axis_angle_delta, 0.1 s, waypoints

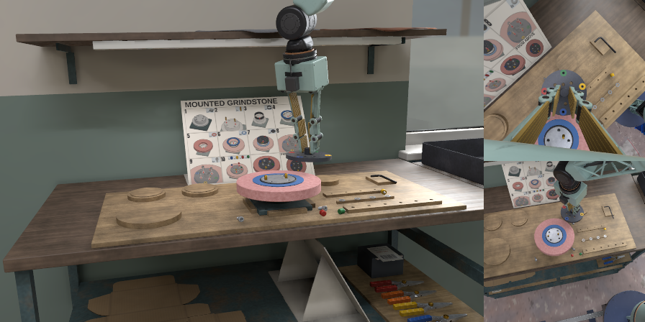R 684 388 153, 13 -15 -98, -79 -62 -1, 23. Base. Camera -508 852 381, 95 -21 -21, -23 -97 -3

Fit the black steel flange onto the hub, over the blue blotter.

position: -3.4 4.5 1.0; rotation: 0.01 0.05 -1.00 18.1; gripper: 0.0
base: -0.1 -0.1 -0.1
